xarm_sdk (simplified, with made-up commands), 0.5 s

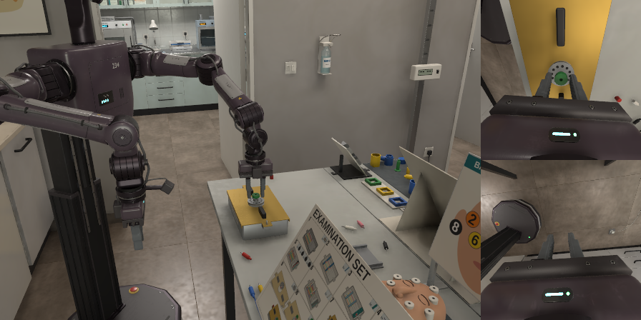R 455 -350 162, 0 0 -100, 54 -84 0, 28. L 598 106 96, 0 0 -100, 87 49 0, 35. Base. Camera 1015 -1010 709, -36 85 -38, 93 38 -3
right.set_servo_cartesian([454.9, -350.4, 162.4, -179.9, 0.1, 32.9])
right.set_gripper_position(215)
left.set_servo_cartesian([598.0, 106.2, 96.2, -180.0, 0.0, 119.1])
left.set_gripper_position(272)
base.move(0.0, 0.0, 0.0)

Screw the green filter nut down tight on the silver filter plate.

right.set_servo_cartesian([454.9, -350.4, 162.5, -179.9, 0.1, 32.9])
left.set_servo_cartesian([598.4, 105.8, 96.5, -180.2, 0.4, 181.2])
base.move(-0.1, -0.1, 0.0)
